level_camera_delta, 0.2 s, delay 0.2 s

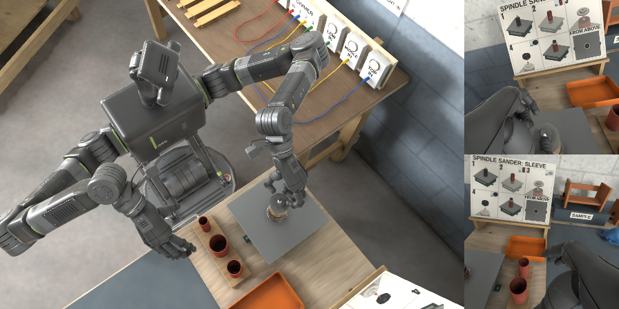R -163 847 207, 46 87 18, 35 0 -94, 96, tips 15 -12 123, 21 106 124, 4 106 125, -13 107 122, -28 104 102. L 84 891 292, -26 91 -31, -75 1 67, 22, tips 16 -21 106, 16 -73 108, 7 -44 74, -10 -40 66, -21 -39 60. Base. Camera 1099, -4 90 43, 100 5 0

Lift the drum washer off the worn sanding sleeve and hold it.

R500500500 L500511501t500500500i500501500m500500500r500500500l500500500 B500500500
